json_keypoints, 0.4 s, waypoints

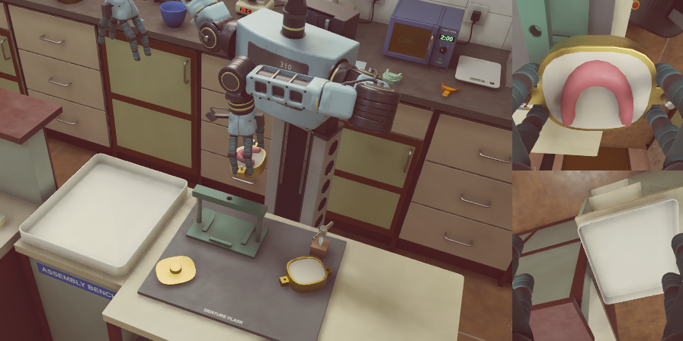R 367 -311 377, 0 0 -100, 0 100 0, 112, tips 19 -66 131, 19 66 131, -19 66 131, -19 -66 131. L 358 99 221, -6 16 -98, -93 -37 -1, 83, tips 20 49 131, 19 -50 132, -19 -50 132, -19 49 132. Base. Camera 1216 701 1036, -64 -43 -63, -60 80 7
{"right": {"points": [367.0, -311.1, 497.0, 366.6, -376.8, 376.9, 366.7, -245.1, 377.1], "thumb": [18.6, -65.9, 131.2], "index": [18.6, 65.7, 131.2], "middle": [-18.6, 65.7, 131.2], "ring": [-18.6, -65.7, 131.2]}, "left": {"points": [364.6, 79.3, 339.2, 310.0, 80.1, 220.6, 406.0, 117.9, 221.5], "thumb": [19.6, 48.9, 131.1], "index": [18.6, -50.4, 131.6], "middle": [-18.6, -49.7, 131.6], "ring": [-18.6, 49.0, 131.7]}, "base": [0.0, 0.0, 0.000]}

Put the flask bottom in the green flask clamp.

{"right": {"points": [366.6, -311.2, 497.1, 366.3, -376.9, 377.1, 366.4, -245.2, 377.2]}, "left": {"points": [314.9, 53.7, 295.2, 282.8, 90.6, 177.1, 363.2, 54.4, 176.9], "thumb": [18.6, 15.7, 127.3], "index": [18.6, 2.0, 121.3], "middle": [-18.6, 1.3, 121.3], "ring": [-18.6, -1.1, 121.4]}}
